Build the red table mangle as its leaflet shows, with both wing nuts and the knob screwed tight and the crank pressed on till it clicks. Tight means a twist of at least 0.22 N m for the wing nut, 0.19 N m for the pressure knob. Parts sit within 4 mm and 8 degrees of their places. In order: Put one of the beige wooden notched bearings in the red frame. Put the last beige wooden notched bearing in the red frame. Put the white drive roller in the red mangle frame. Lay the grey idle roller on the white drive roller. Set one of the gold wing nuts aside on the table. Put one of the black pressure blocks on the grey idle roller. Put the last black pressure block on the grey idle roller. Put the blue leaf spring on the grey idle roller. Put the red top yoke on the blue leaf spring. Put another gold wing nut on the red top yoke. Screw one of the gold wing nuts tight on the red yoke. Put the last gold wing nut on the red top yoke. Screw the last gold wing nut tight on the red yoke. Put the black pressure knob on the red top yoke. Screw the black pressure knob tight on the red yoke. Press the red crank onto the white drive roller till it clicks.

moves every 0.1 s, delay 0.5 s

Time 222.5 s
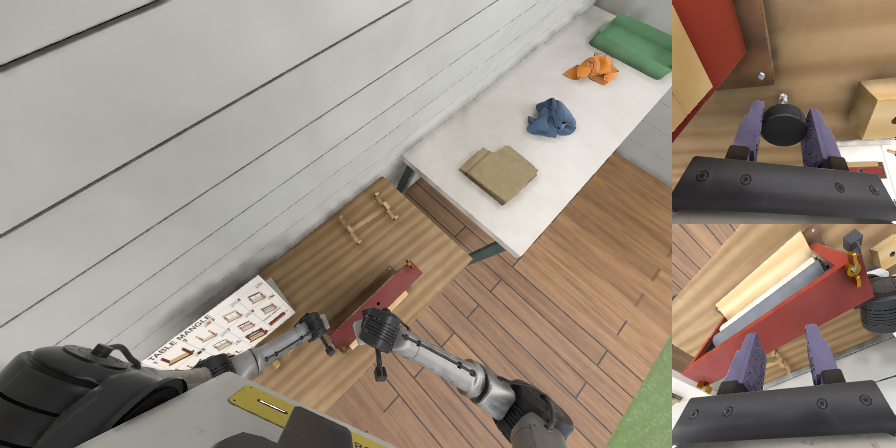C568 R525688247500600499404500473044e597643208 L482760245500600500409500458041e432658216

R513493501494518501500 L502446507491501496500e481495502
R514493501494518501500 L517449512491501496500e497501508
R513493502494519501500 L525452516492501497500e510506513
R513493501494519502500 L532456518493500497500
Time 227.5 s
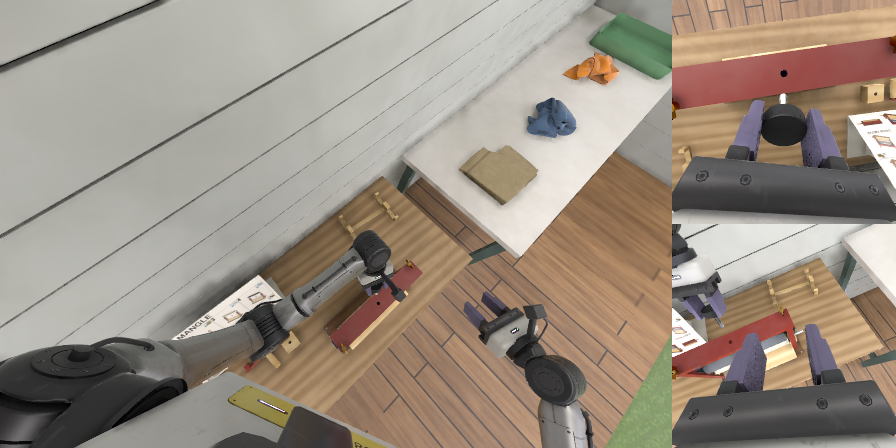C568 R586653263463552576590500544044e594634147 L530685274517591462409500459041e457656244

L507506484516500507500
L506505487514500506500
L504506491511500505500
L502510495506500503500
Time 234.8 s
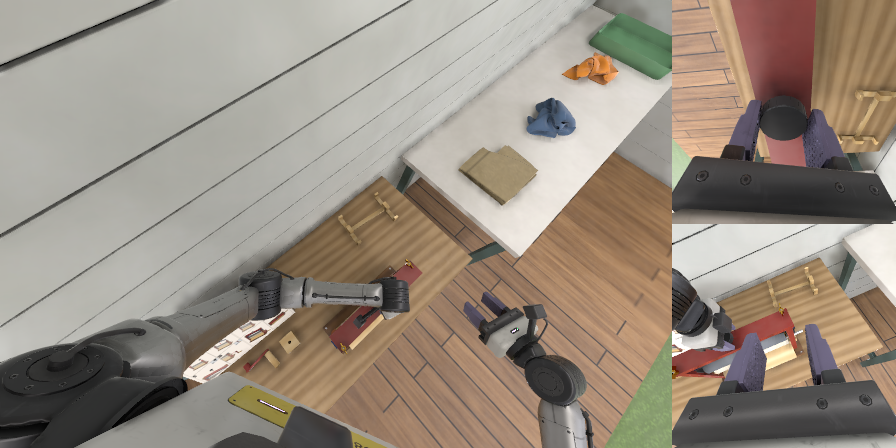C568 R586653263463553576590500544044e594634147 L535700264499600499455500590045e455650265

L512499501
hold
hold
L500500501
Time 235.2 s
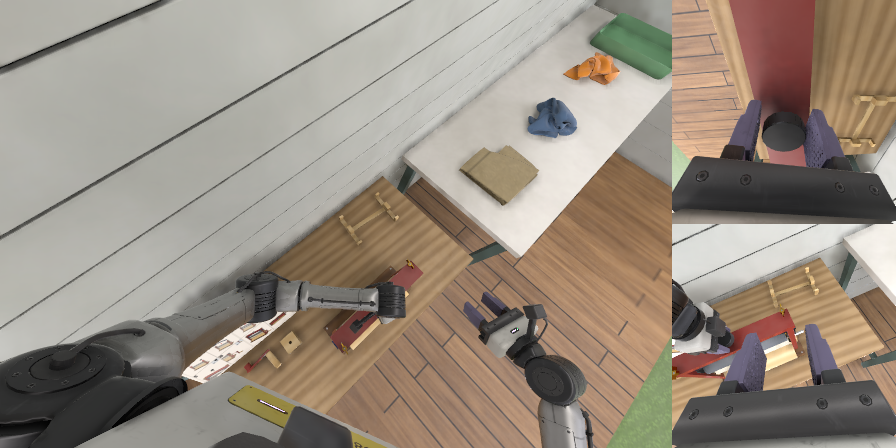C568 R585653263462552576590500544044e594634147 L535700263498600500455500589046e453651264

L496500504e494499507
L483500499
L473499491
L479500487
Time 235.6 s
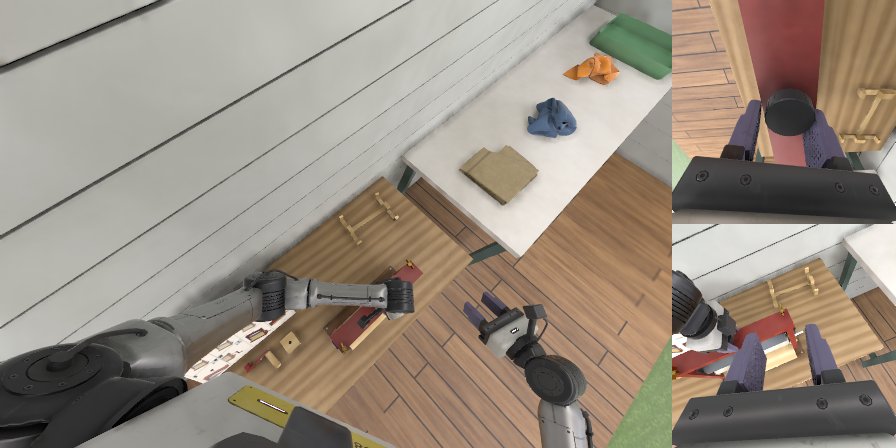C568 R586653263463552576590500544044e594634147 L539701265499600499456500590046e458650264

L495500490
L518500500
L529500509
L523500511
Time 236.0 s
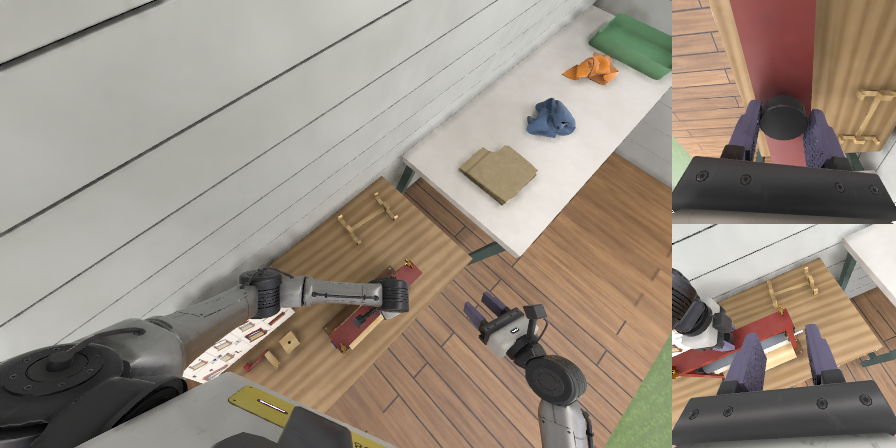C568 R586653263463553576590500544044e594634147 L535700264500600499456501590045e455650266

L505499508
L484499499
L472500491
L479501487
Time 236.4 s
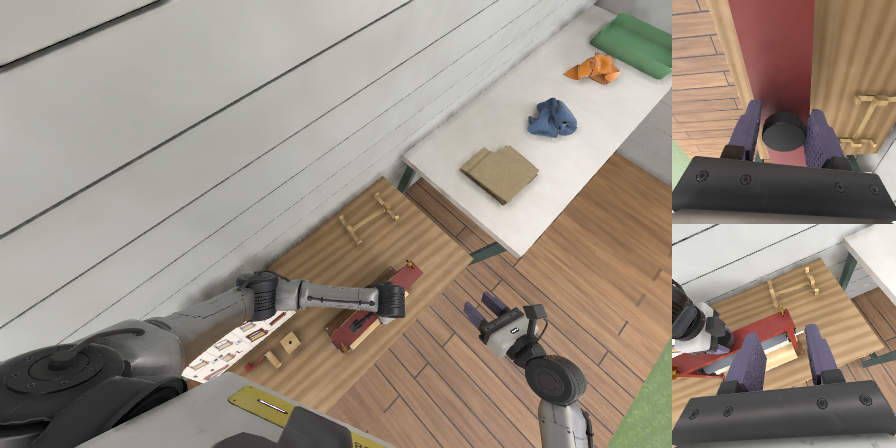C568 R585653263462552576590500544044e594634147 L535700263499600499455500589046e453651264

L496501490
L517500500
L528500509
L522500511
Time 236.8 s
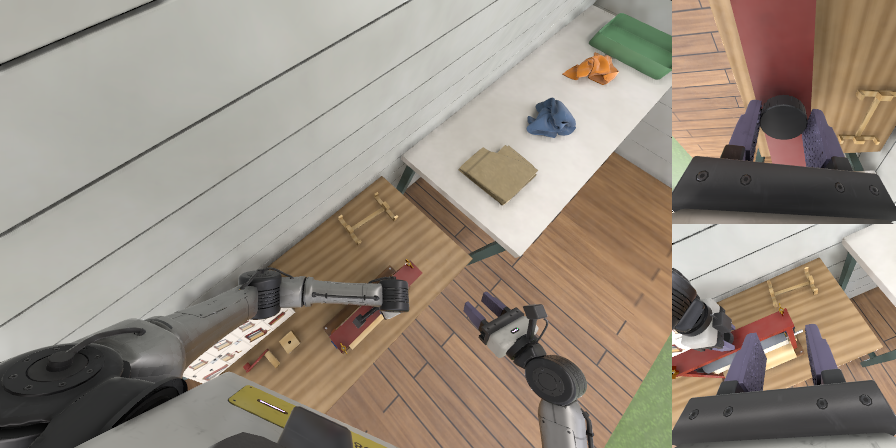C568 R586653263463553576590500544044e594634147 L535700264500600499456501590045e455650266

L506499508
L485499499
L472500491
L479501487
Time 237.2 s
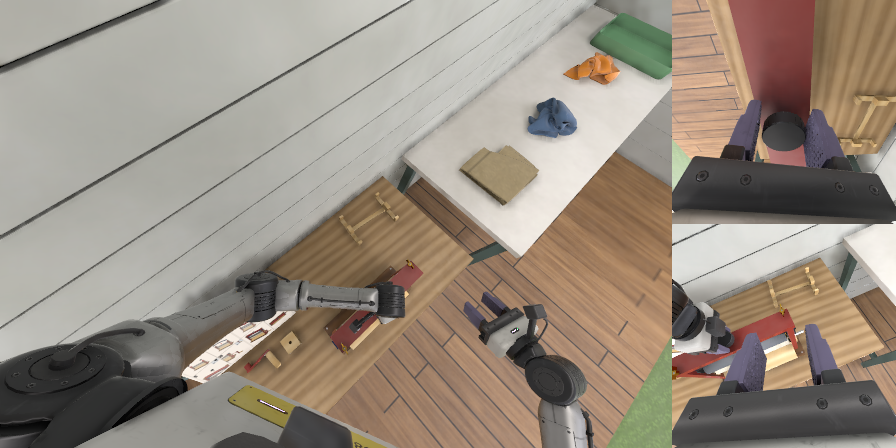C568 R585653263462552576590500544044e594634147 L535701263499600499455500589045e453651264

L496501490
L518500500
L529500509
L523499511
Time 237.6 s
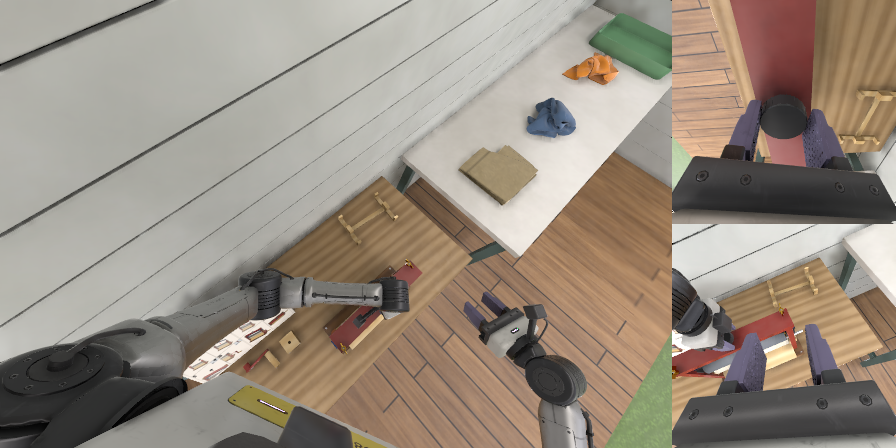C568 R586653263463553576590500544044e594634147 L533700263500600499456501590045e452651265

L505499508
L484499499e484502505
L472500490
L479501487
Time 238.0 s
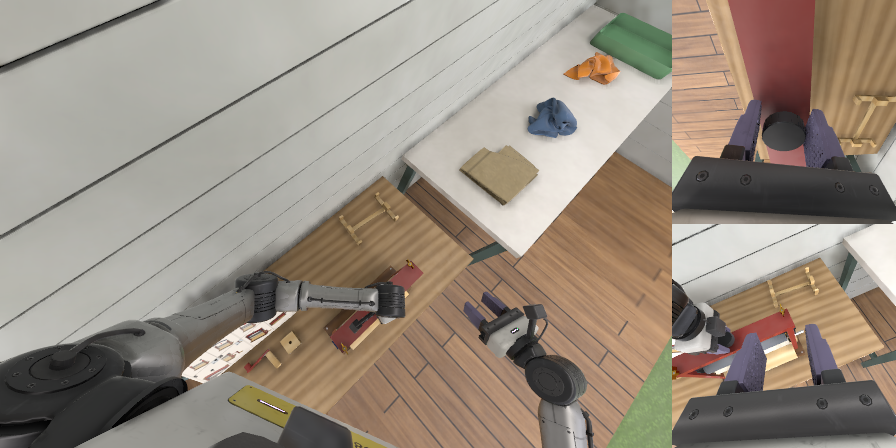C568 R585653263462552576590500544044e594634147 L535701263499600499455500589046e453651264

L496501490
L518500500
L529499509
L522499511
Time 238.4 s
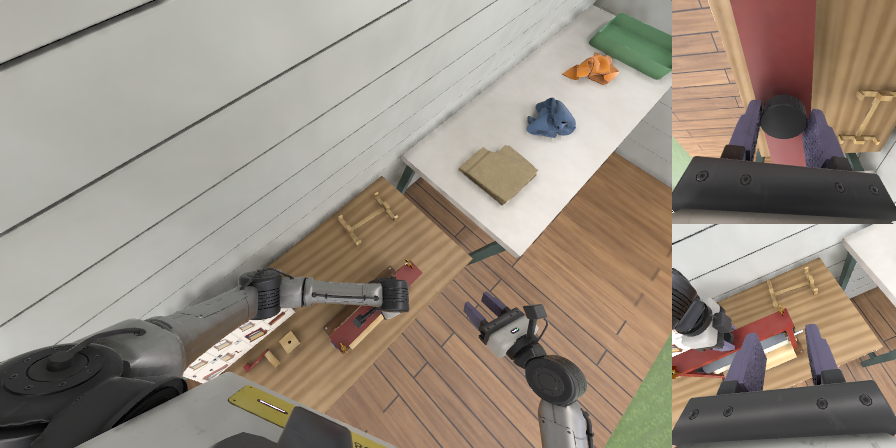C568 R586653263463553576590500544044e594634147 L535700264500600499456501590045e455650265

L505499508
L484499499
L473500491
L479501487
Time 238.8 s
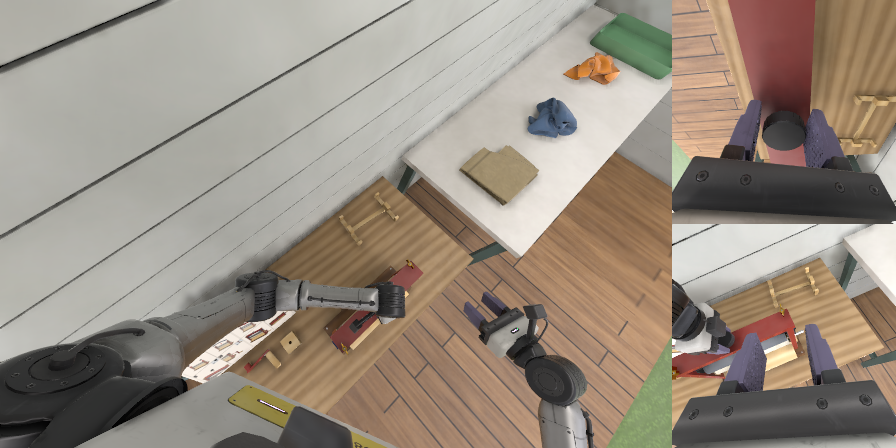C568 R585653263462552576590500544044e594634147 L535701263499600499455500589046e453651264

L496501490
L517500500
L529500509
L523499512
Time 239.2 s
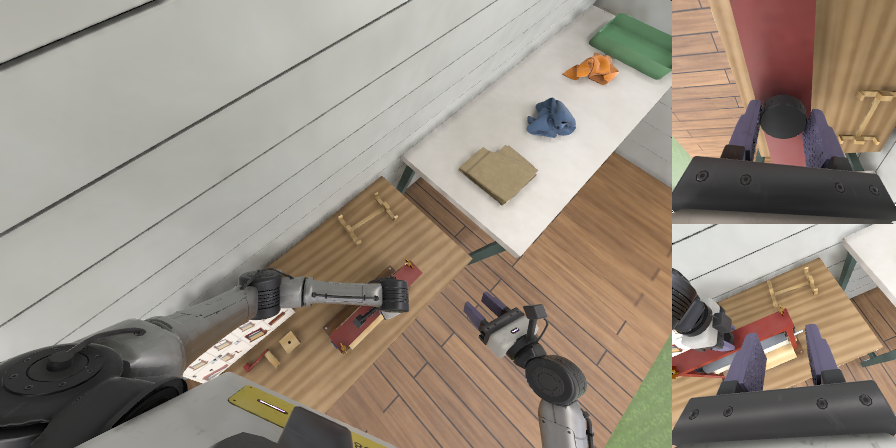C568 R586653263463553576590500544044e594634147 L535700264500600499456501590045e455650265

L509498510
L493499503
L485501496
L488501494
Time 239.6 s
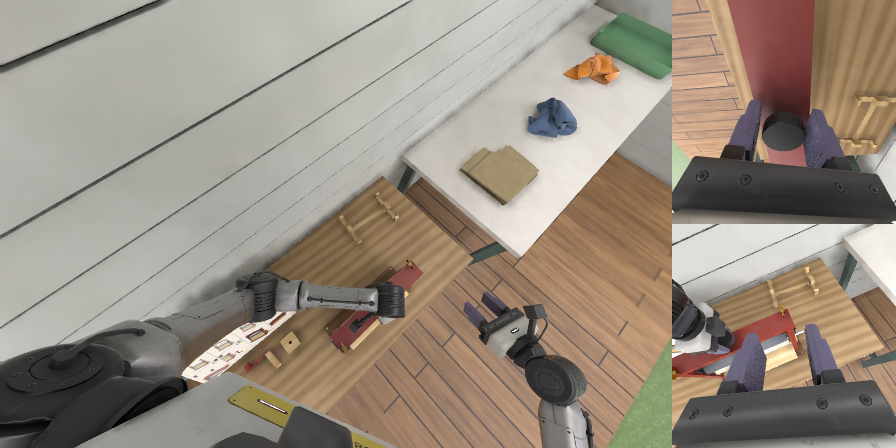C568 R585653263462552576590500544044e594634147 L535701263499600499455500589046e452651264

L495501495
hold
hold
L500500500500500500460
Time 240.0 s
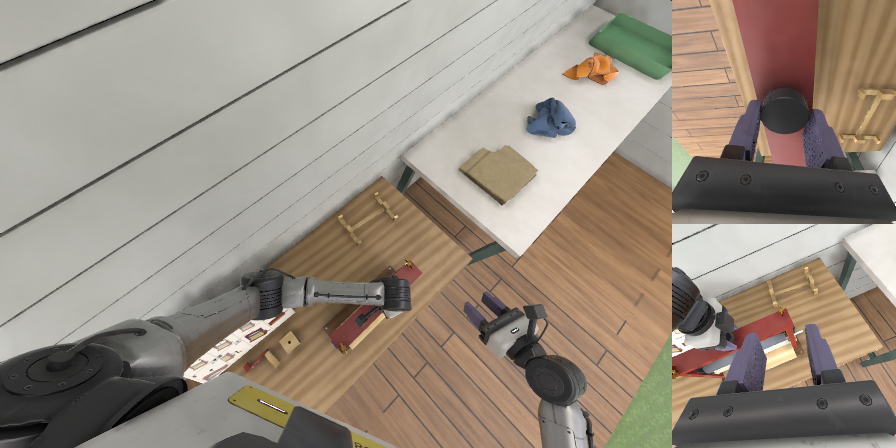C568 R586653263463553576590500544044e594634147 L537700265500600499456501590045e456650265

L500500500500500500460
L500500500500500500460
hold
L500500499500500500490
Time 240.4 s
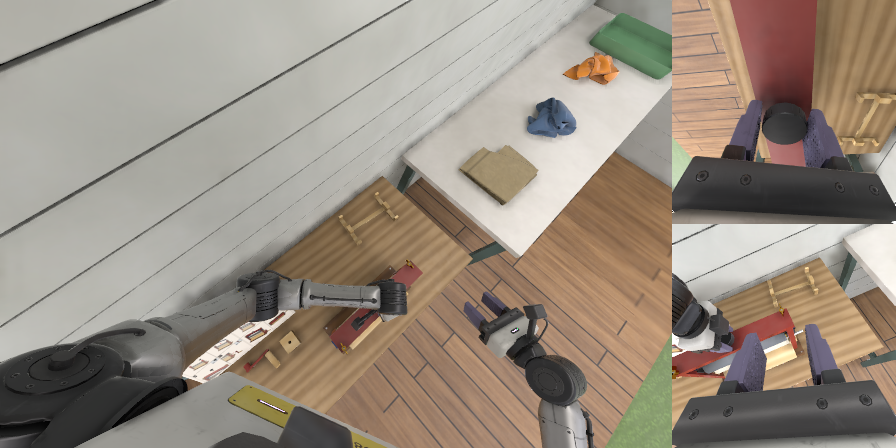C568 R586653263463553576590500544044e594634147 L535700263499600499456501590045e454651264

L500500499500500500490
L500500499500500500490
hold
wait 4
L500500499500517500500
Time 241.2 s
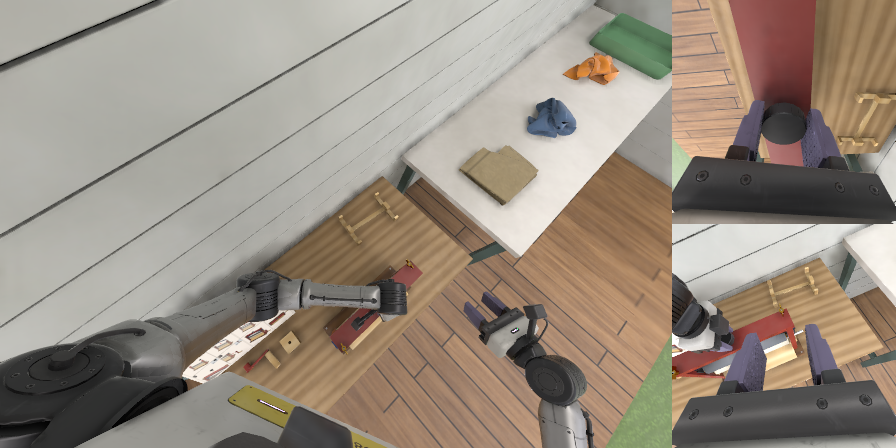C568 R586653263463552576590500544044e594634147 L535701263499600499456501590041e454651264

L501500499500534500500
L501500499500543499500e503487525
L501500499499541499500
L501500498499527499500
L500500498499513500500
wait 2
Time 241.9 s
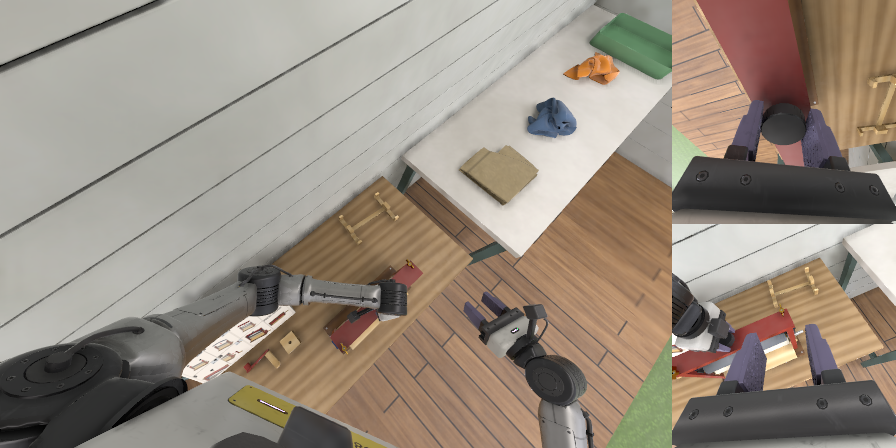C568 R586653263463552576590500544044e594634147 L535701264499600500482500598042e454649268

L500500498499502500521
hold
hold
hold
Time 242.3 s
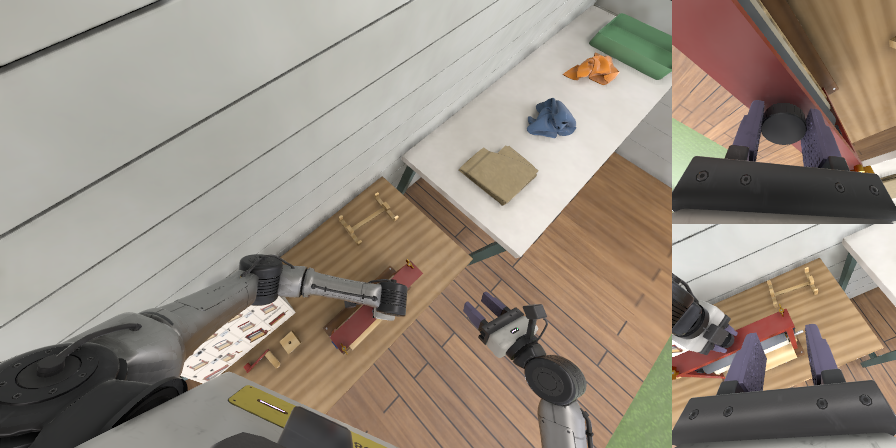C568 R586653263463552576590500544044e594634147 L535701264499600500513500599041e455646274

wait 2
L500499501500500500500
hold
L500498500
L500488501
L500477502501499500500
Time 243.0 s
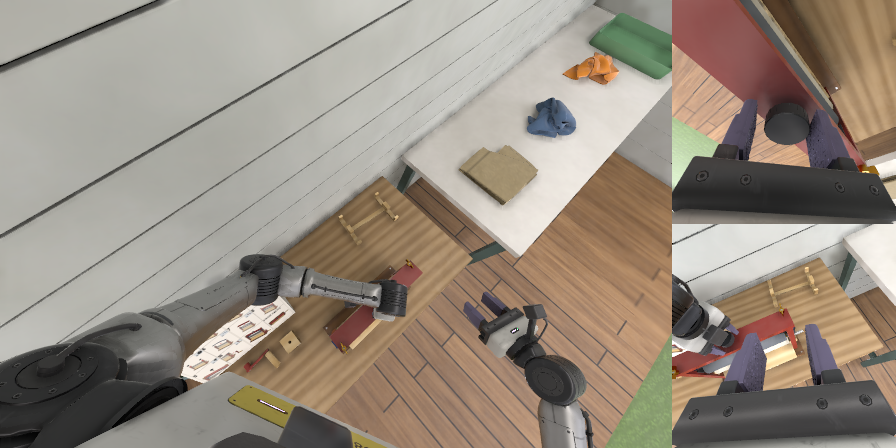C568 R586653263463553576590500544044e594634147 L535701263499600499514501599057e455646274

L500473502
L500476501500499500500
L500485500
hold
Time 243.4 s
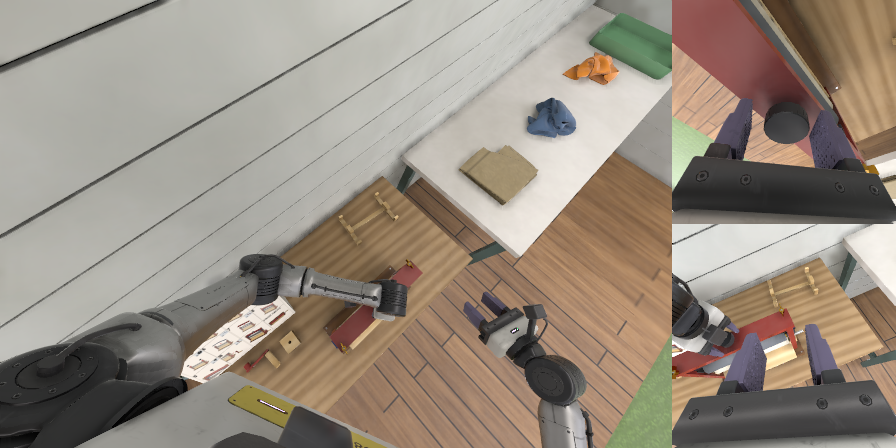C568 R586653263463553576590500544044e594634147 L535700263499600499514501599062e455646274

hold
hold
B498501498
B491505492
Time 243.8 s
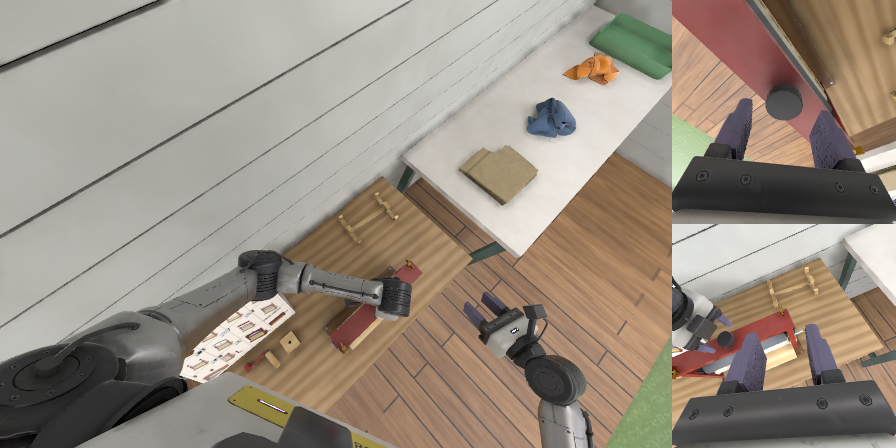C568 R586653263463552576590500544044e594634147 L535690264500600500513500599062e454645276

B482510483
B473514474
B464518466
B456522459
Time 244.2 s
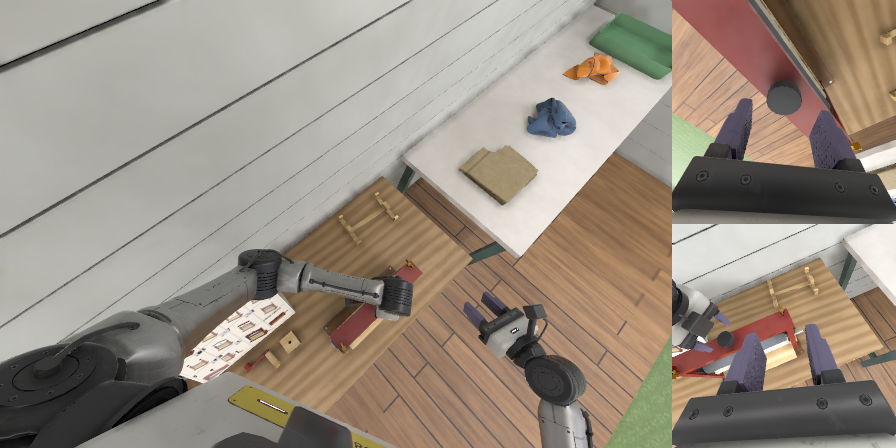C568 R586653263463553576590500544044e594634147 L535689264499600499513501599062e455645277

B449524453
B443524448
B437524445
B434522443
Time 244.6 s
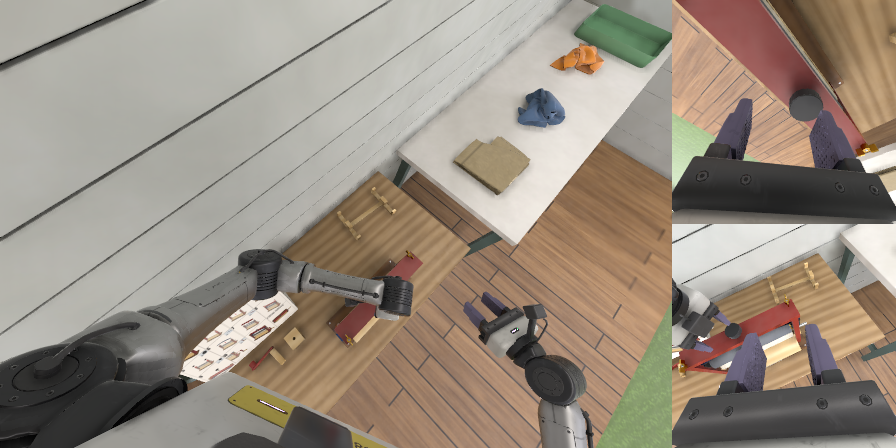C568 R586653263462553576590500544044e596634150 L535689264499600499513501599062e455645278

B433519442
B434516443
B436513446
B441510450
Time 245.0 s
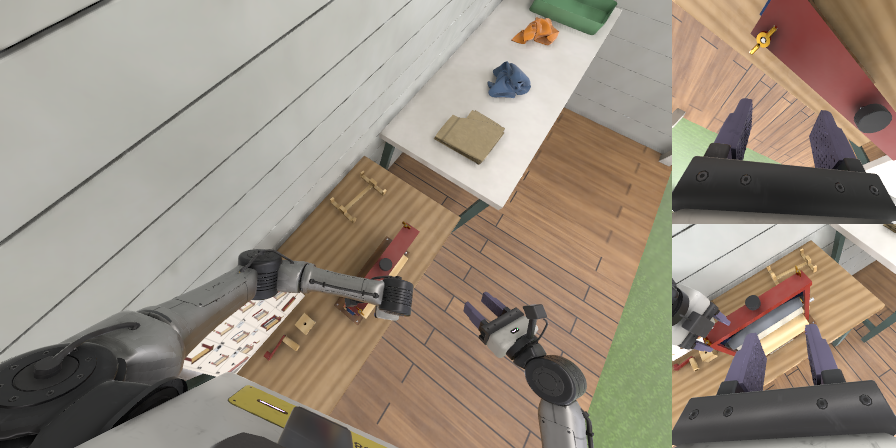C568 R586653263463553576590500544044e597634152 L535689264499600499513501599062e455645279

B448506455
B455503462
B464502469
B474501478
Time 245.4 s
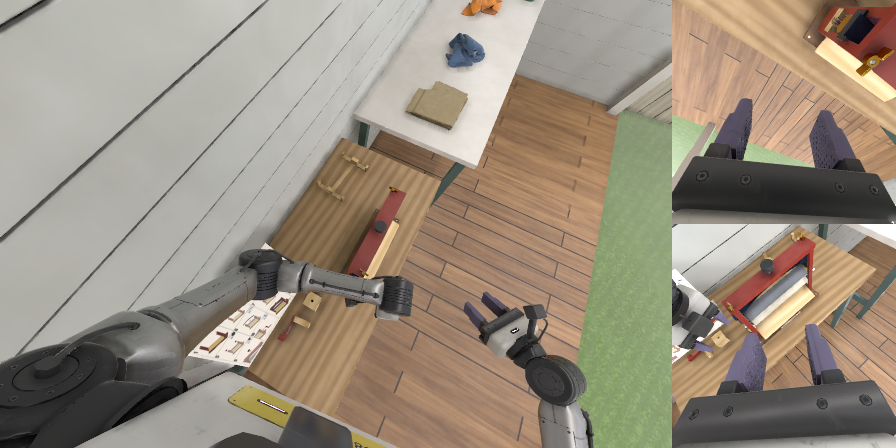C568 R586653263463553576590500544044e596634152 L535689264499600499513501599062e455645279

B485500487
hold
hold
L493505501500496500468 B500500500
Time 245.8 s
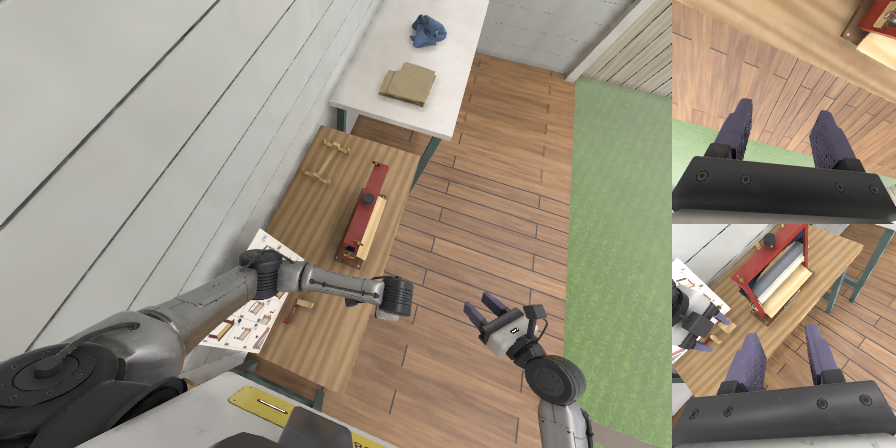C568 R586653263463553576590500544044e595634150 L535689263500600499513501599062e454645278

L485512499500492500500
L474520497500487501500
L469524499500484501500
L466526500500482501500
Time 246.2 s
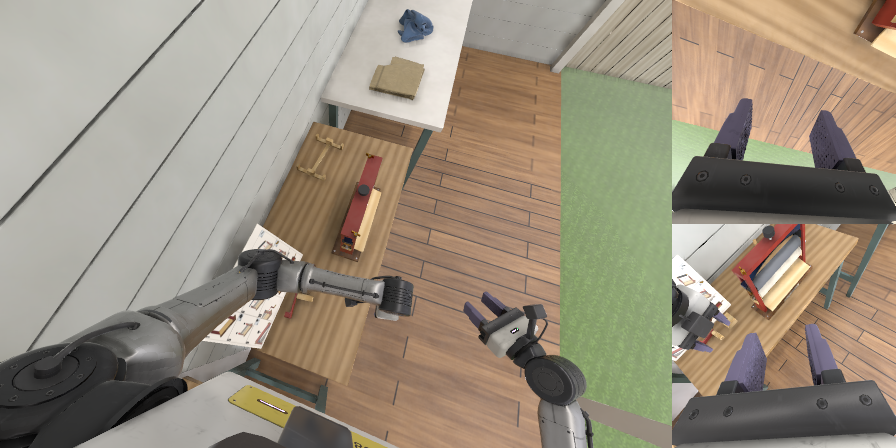C568 R586653263463552576590500544044e594634147 L535689264499600499513501599062e455645277

L465527500500481501500
L465527500500481501500
L465526501500481501500
L465526500500481501500
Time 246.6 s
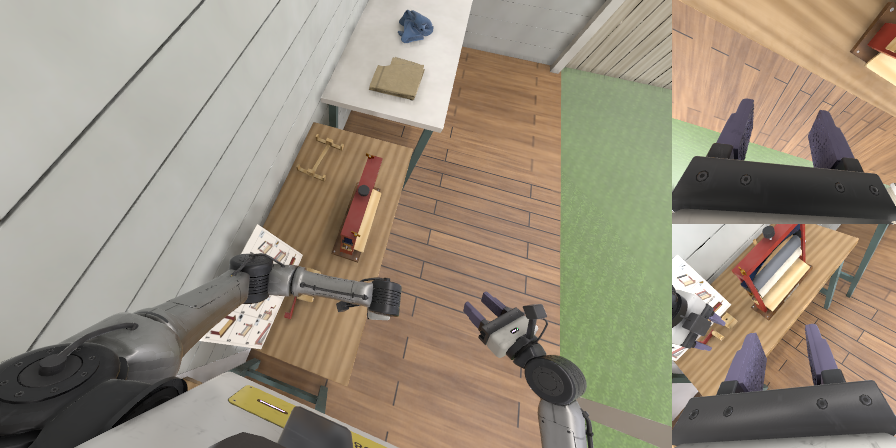C568 R586653263463553576590500544044e594634147 L528695263499600499499501600055e449647275

L465526501500482501500
L465527500500482501500
L465527501499481501500
L465527500499481501500
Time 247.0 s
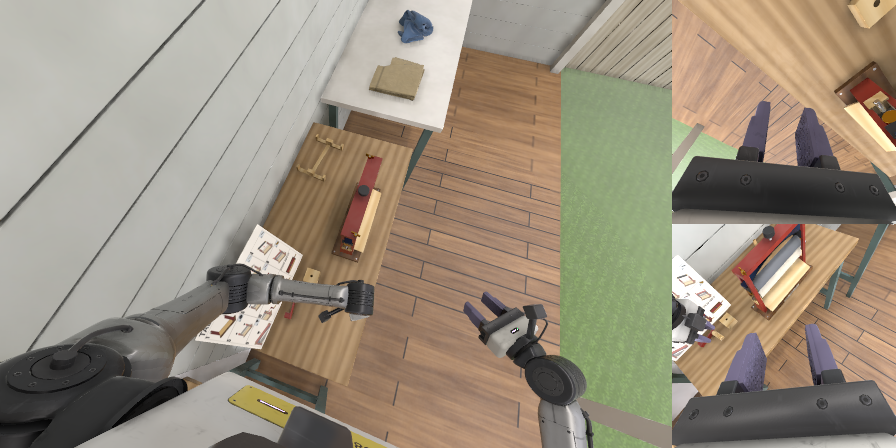C568 R586653263462553576590500544044e594634147 L513706263498600499472501596030e435651268

L465526501500482501500e475498488
L465526500500482501500
L464526501499481501500
L465526500499481501500
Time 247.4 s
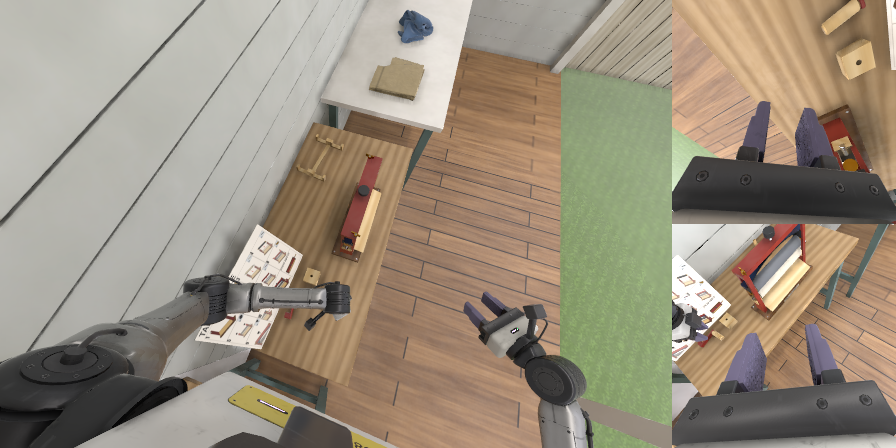C568 R586653263462553576590500544044e594634147 L498717263497600498447500585030e422653261

L465527500499481501500
L465527500500481500500
L465526501500482500500
L467525501499483500500
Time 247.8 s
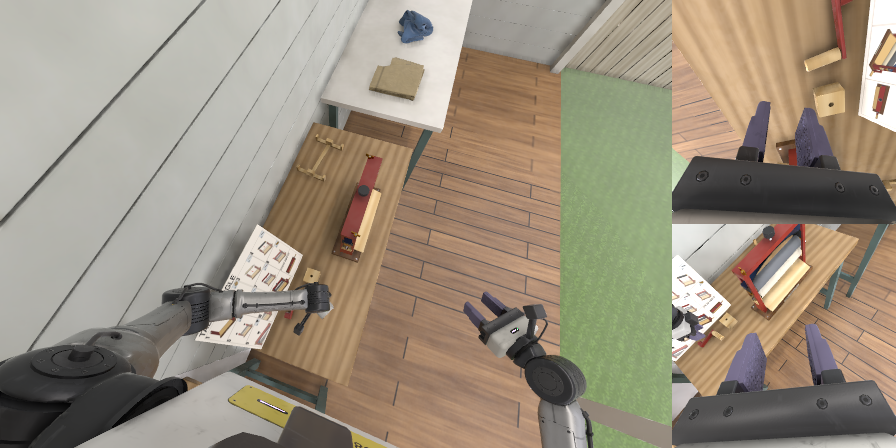C568 R586653263462552576590500544044e594634147 L483729263496600496426500567030e411652255

L469523501499483501500
L475518500499486501500
L483513500500490500500
L492507500
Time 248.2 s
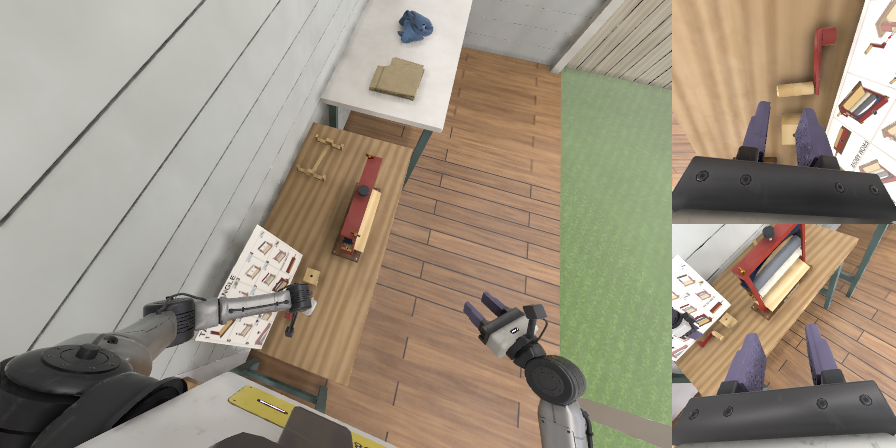C568 R586653263463553576590500544044e594634147 L469740263497600494410500544030e403651249

hold
L500500500500500500500
hold
hold
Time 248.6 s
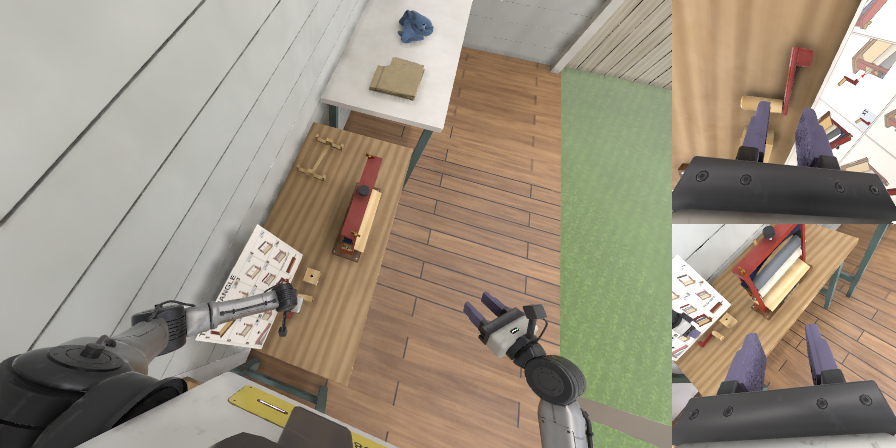C568 R586653263462553576590500544044e594634147 L457749263498600491403500524030e399651244

L500504500504500499500
L500508500508500498500
L499512499512500497500e501502489
L499515500516500497500e502503484
L499516500518500496500
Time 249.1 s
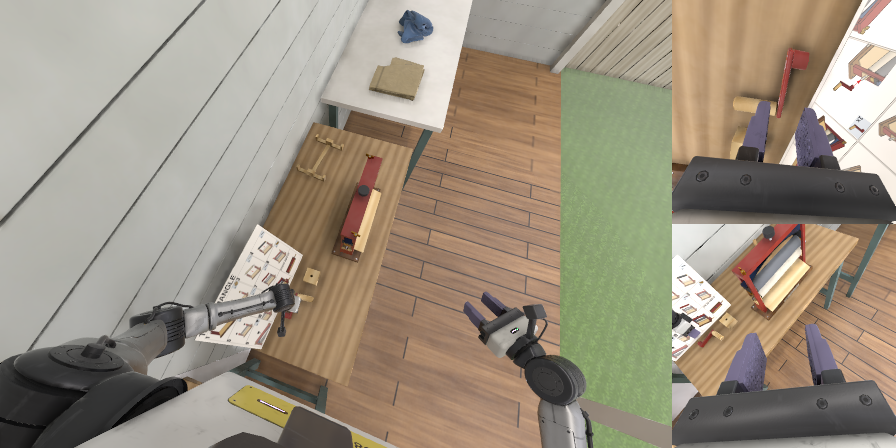C568 R586653263463553576590500544044e594634147 L455750263498600492402500521030e399650243

L499516498518500496500
L499515499518500496500
L500514500517500496500
L500513500513500497500
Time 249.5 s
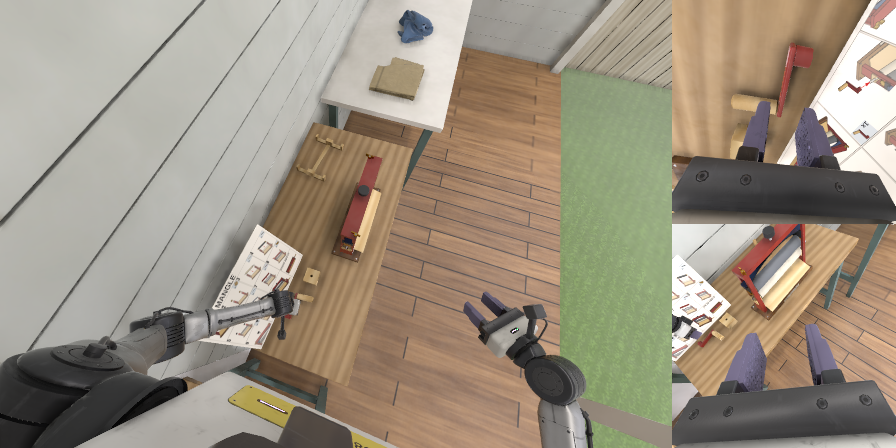C568 R586653263463553576590500544044e594634147 L455754263501600505402500521030e399651240

L499512499508500498500
L499514500504500499500
L499517499
L501518499
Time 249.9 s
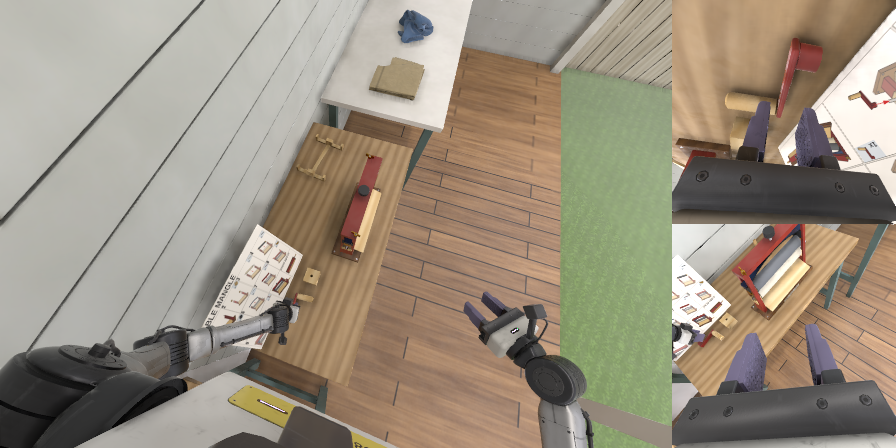C568 R586653263463553576590500544044e594634147 L455760263506595530402500521030e403653231

L500517500
L500510501
L500504500
hold
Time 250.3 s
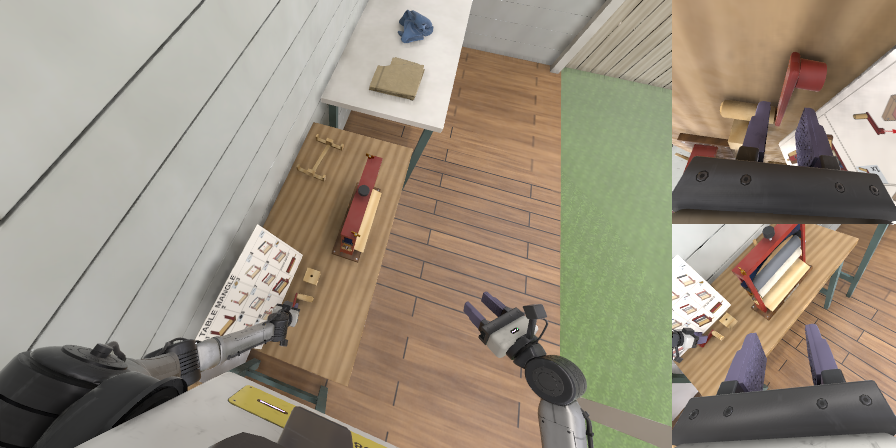C568 R586653263463553576590500544044e594634147 L455767262509591540402500521030e411656225

hold
hold
hold
L499500500500500500470
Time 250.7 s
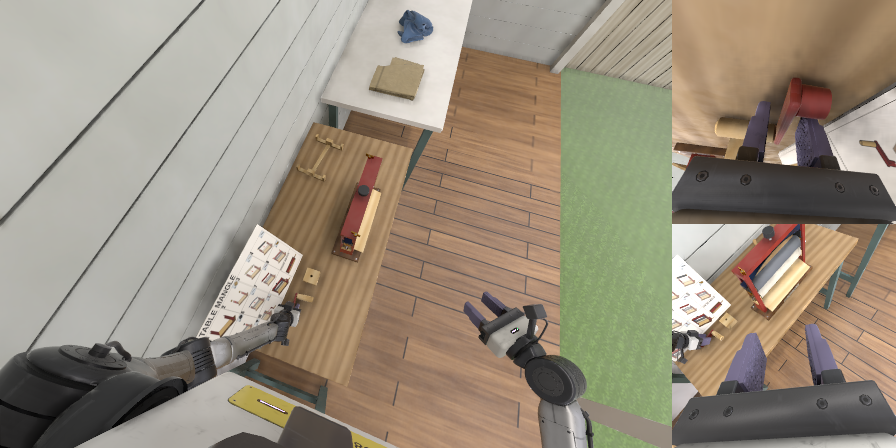C568 R586653263463553576590500544044e594634147 L455772262509591540402500521030e417657225

hold
L500500500
hold
hold
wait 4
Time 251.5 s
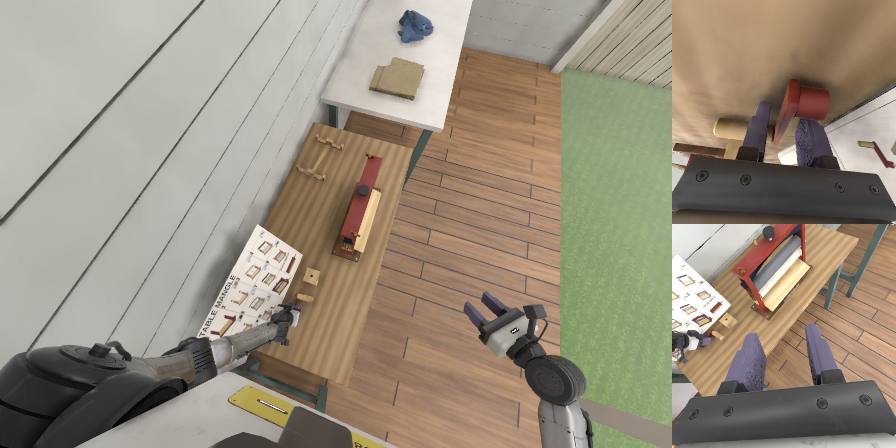C568 R586653263463553576590500544044e594634147 L455772262509591540402500521030e417657225

hold
L500491500
L500482500
L499475499
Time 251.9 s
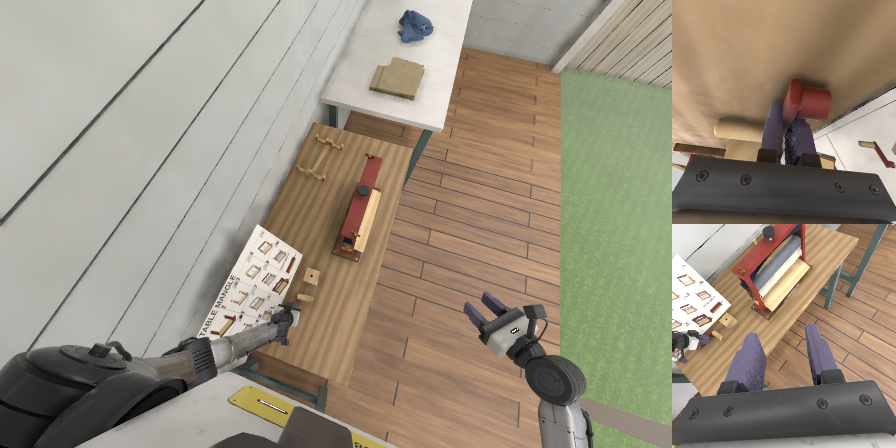C568 R586653263463553576590500544044e594634147 L455772262509591540402500521007e417657225

L500471499e469490497
L500467500e469489499
L500467501501500499500e471489499
L500472500
L500480500
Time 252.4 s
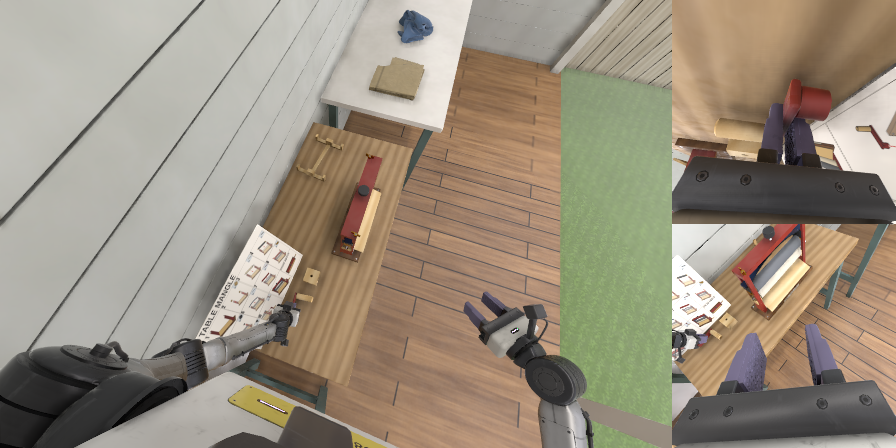C568 R586653263462552576590500544044e594634147 L455767262508592539402500521007e413656224

L500490500500500500500
hold
L501500501
hold
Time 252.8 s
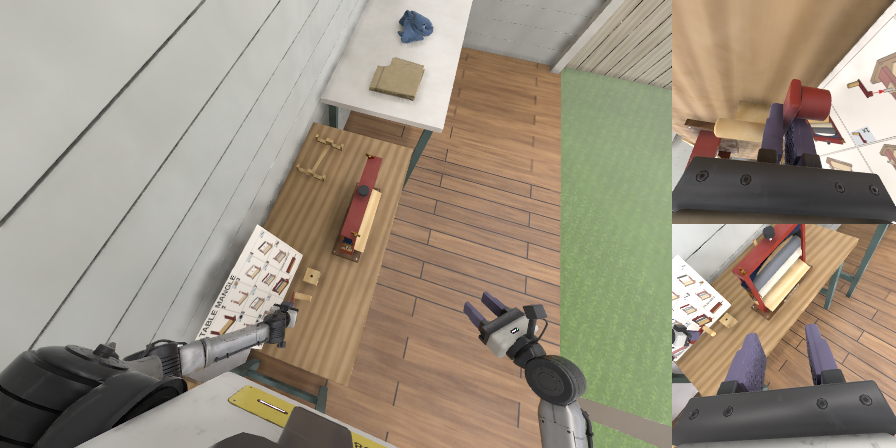C568 R586653263462552576590500544044e594634147 L455754262509591540402500521007e400652223

hold
B503500500
B508500500
B514500500
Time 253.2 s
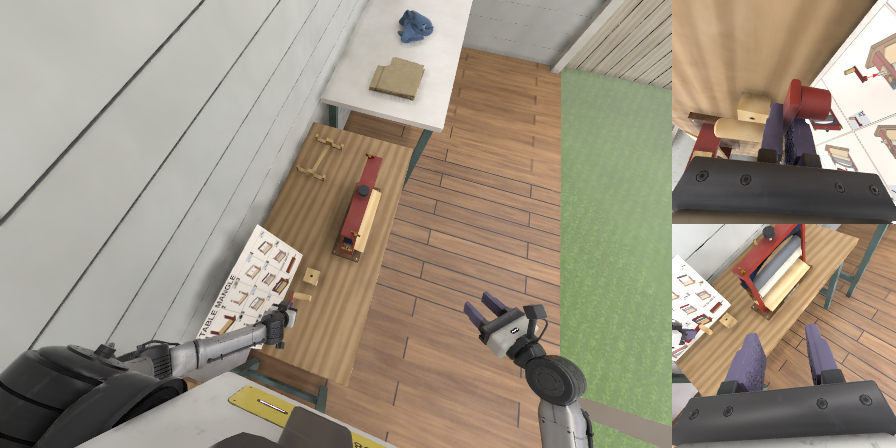C568 R586653263463553576590500544044e594634147 L454750262509591540402500521007e396650223

B521500500
B527501500
B532501499
B537501499
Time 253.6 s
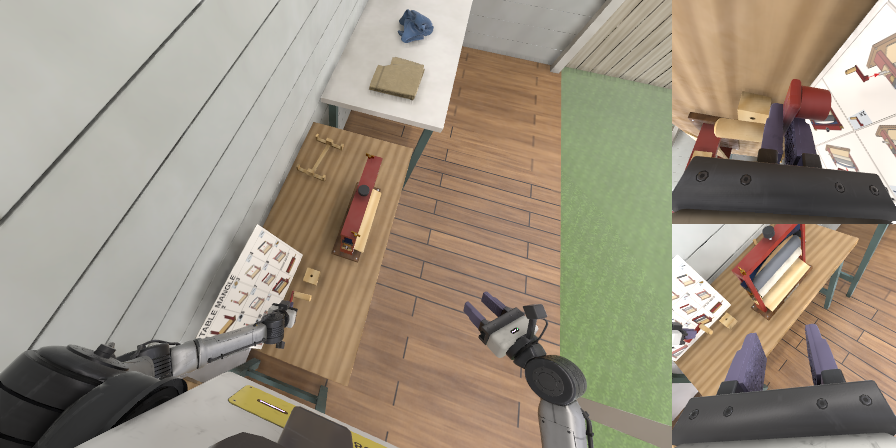C568 R586653263463553576590500544044e594634147 L455750262509591540402500521007e396650223

B543501500
L500499501 B548501500
B553501500
B557501499
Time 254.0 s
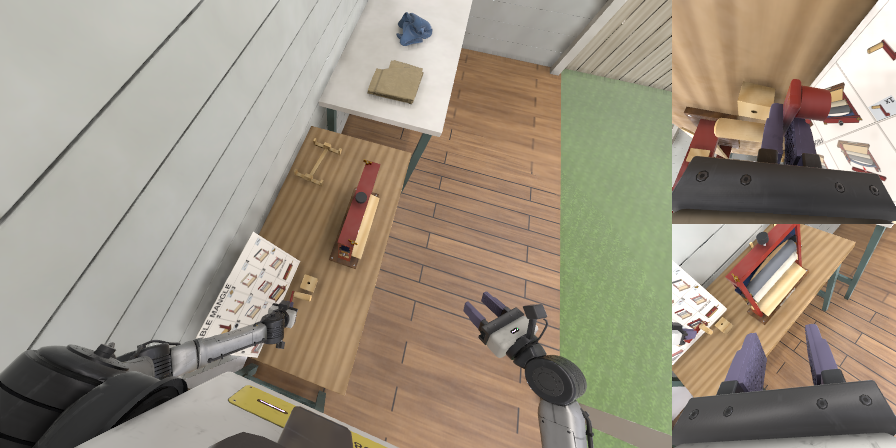C568 R586653263463552576590500544044e593634145 L455750262509591540402500521007e396650221

B561502499
B564502499
B566502500
B569502500
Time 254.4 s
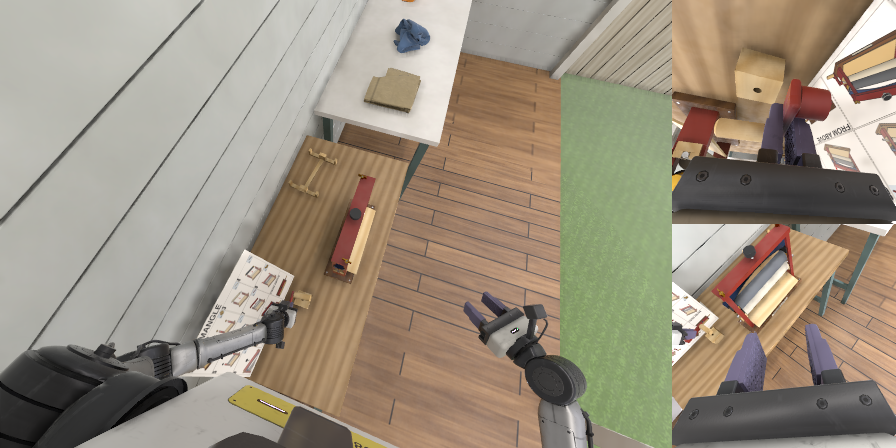C568 R586653263463552576590500544044e593634144 L455750262509591540402500521007e395650220

B572502499
B575502499
B576502499
B576502499
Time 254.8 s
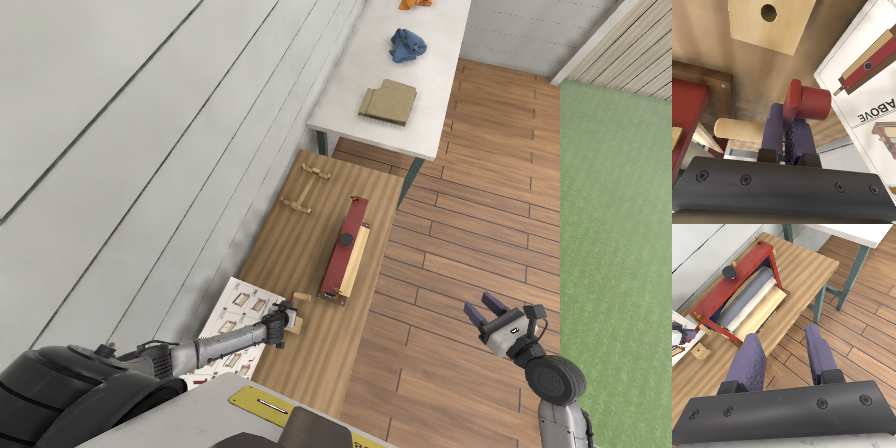C568 R585653263462552576590500544044e593634144 L454750262509591540402500521007e395650219

B576502499
B576502500
B576502500
B575502499
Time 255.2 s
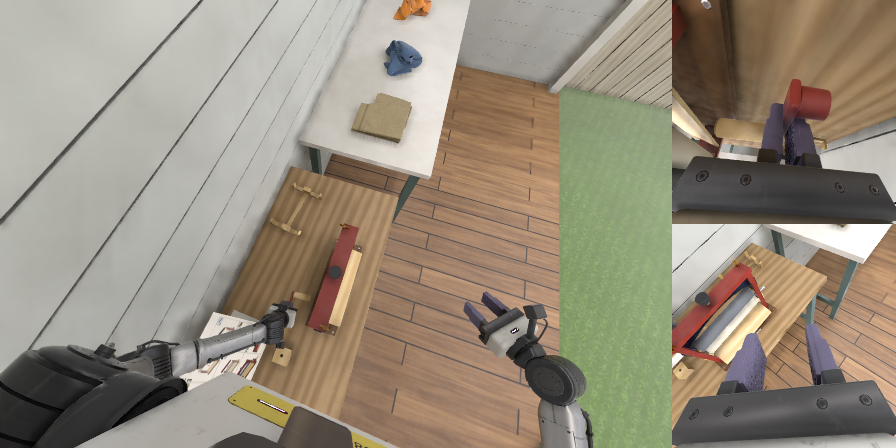C568 R586653263463552576590500544044e592634143 L455750262509591540402500521007e395650219

B573503499
B571503499
B568502499
B565501499
